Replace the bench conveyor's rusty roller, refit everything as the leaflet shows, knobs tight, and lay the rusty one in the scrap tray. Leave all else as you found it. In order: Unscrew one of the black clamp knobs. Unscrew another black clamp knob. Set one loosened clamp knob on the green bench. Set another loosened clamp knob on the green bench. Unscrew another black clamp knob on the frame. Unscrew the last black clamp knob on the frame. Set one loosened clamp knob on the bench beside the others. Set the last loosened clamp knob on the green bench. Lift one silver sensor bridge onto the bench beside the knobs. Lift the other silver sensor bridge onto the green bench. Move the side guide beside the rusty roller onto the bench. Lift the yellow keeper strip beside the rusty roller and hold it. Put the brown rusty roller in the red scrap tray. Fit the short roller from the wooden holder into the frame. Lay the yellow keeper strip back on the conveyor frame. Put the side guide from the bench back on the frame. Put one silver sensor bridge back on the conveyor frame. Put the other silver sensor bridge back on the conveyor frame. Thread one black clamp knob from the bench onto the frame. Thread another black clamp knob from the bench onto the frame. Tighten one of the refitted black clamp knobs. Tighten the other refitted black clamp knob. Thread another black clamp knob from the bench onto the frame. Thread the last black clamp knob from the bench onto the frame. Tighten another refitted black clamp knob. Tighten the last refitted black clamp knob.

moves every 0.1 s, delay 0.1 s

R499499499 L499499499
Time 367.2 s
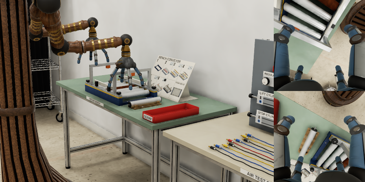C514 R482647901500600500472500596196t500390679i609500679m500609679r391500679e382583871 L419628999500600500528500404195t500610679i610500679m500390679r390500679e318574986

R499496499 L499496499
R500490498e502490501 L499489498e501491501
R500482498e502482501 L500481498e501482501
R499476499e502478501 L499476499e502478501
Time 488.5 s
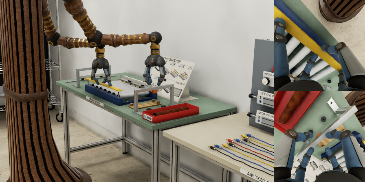C514 R528642896500600500445500583064t500458679i542500679m500542679r458500679e430576930 L435661972500600499417500445023t500523678i631500669m501481678r370499670e344588999

hold
hold
L500501498
L500503498
L499504499
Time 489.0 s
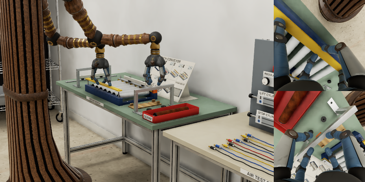C514 R528642896500600500445500583064t500458679i542500679m500542679r458500679e430576930 L435661972501600499417500445023t500523678i631500669m501481678r370499670e343588999

L499504500
L501503500
L502501501
L499500502
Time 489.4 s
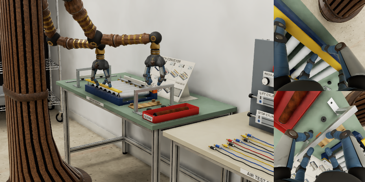C514 R528642896500600500445500583064t500458679i542500679m500542679r458500679e430576930 L435663972500600499417500445023t500523678i631500669m500481678r370500670e343589999

L497500502
L496499498
L496499496
L499499495
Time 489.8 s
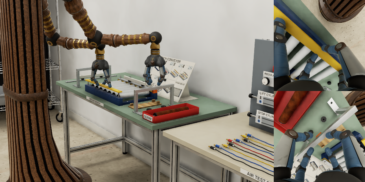C514 R529643896500600500445500583064t500458679i542500679m500542679r458500679e430576930 L435663972501600499417500444023t500523677i632500669m501480678r370499670e342589999

L502500495
L504500498
L505500500
L502500501
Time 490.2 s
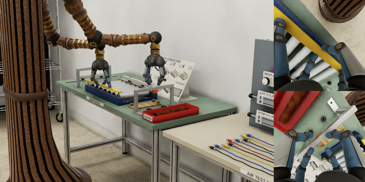C514 R528642896500600500444500583064t500458679i542500679m500542679r458500679e430576930 L435664972500600499417500445023t500523678i631500669m500480678r370500670e344589999

L499499502
L499500501501500500500
L499501499
L499501498
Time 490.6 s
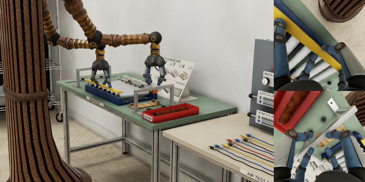C514 R529642896500600500445500583064t500458679i542500679m500542679r458500679e430576930 L435664972500600500417500445023t500523678i631500669m500480678r370500670e343589999

hold
hold
hold
L501500501495500505500e509497501
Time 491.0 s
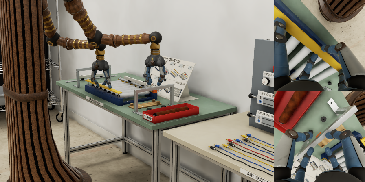C514 R529642896500600500445500583064t500458679i542500679m500542679r458500679e430576930 L435664972500600500417500445023t500523677i631500669m500480678r370499670e343589999

L502501502491500509500
L501507502494500507500
L500513500
L499513499503500496500
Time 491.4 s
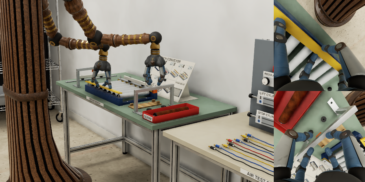C514 R529643896500600500445500583064t500458679i542500679m500542679r458500679e430576930 L435667972490599491417487445023t500523678i631500669m500481678r370500670e347588999

L498511498506500493500
L498508498506500493500
L499505498504500495500
L499502498
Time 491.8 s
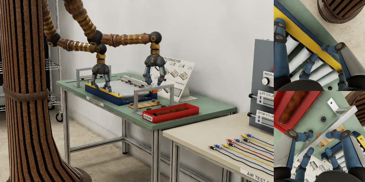C514 R528642896500600500445500583064t500458679i542500679m500542679r458500679e430576930 L435672972499600499417498445023t500523677i631500669m500480678r370499670e344590999

hold
L499500499
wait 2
Lt500476485i495500503m499533478r506500504
Lt500491496i498500501m500512494r502500501
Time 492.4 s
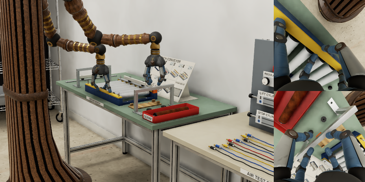C514 R529642896500600500445500583064t500458679i542500679m500542679r458500679e430576930 L435672972500600500417500445023t500523677i631500669m500480678r370499670e343590999

L500500499t500501500i500500501m500499500r501500500
Lt500501500r501500500
Lt500502499m500499499r500500501
L499498500t500502499m500498499r501500501
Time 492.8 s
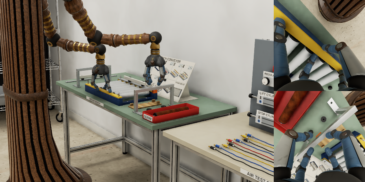C514 R528642896500600500445500583064t500458679i542500679m500542679r458500679e430576930 L435672972500600500417500445028t500526678i632500669m500478679r369499669e343590999

L498486501500501500500t500505500i502500498m500493500r498500499
L498472502500503500500t500512501i509500494m500485500r495500496
L497459502500504499500t500514501i511500491m500484500
L496450504500505500500t500509500i511500492m500488500r483501487e504486517
